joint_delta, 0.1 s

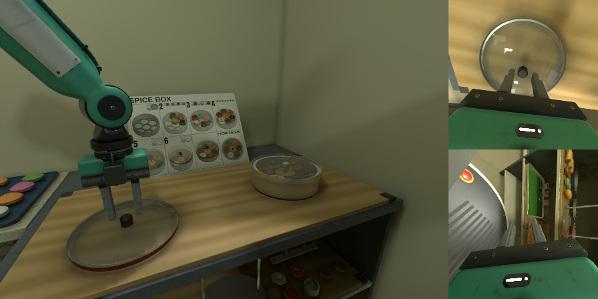R joints -4 6 -93 41 -139 -27 68, 51 96 519, 22 81 -55, 29 48 83, 34. L joints 48 104 -107 121 62 -37 70, 202 554 884, 0 0 -100, 66 -75 0, 38. Torso joints 785. Base. Camera -72 239 1127, 89 32 -31, 34 -94 -2

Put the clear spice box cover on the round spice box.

L495478486483479516522500
